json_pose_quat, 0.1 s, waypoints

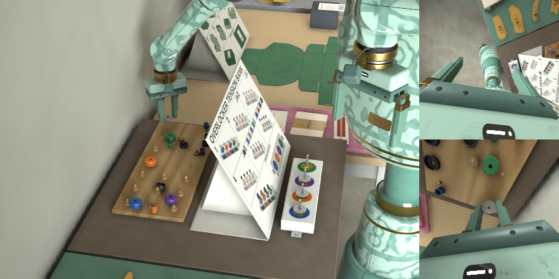R 182 -695 52, -2 0 -100, 95 -32 -1, 31. L 389 133 467, 0 0 -100, 0 -100 0, 110. Base. Camera 1264 729 1080, -56 -64 -53, -75 66 -1
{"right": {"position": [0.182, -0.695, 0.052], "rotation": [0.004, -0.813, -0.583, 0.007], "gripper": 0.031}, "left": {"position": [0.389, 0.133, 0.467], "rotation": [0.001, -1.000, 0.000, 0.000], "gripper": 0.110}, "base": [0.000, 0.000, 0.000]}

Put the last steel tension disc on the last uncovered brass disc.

{"right": {"position": [0.206, -0.666, 0.080], "rotation": [0.004, -0.812, -0.583, 0.003], "gripper": 0.022}, "left": {"rotation": [0.000, -1.000, 0.000, 0.000]}, "base": [0.000, 0.000, 0.001]}
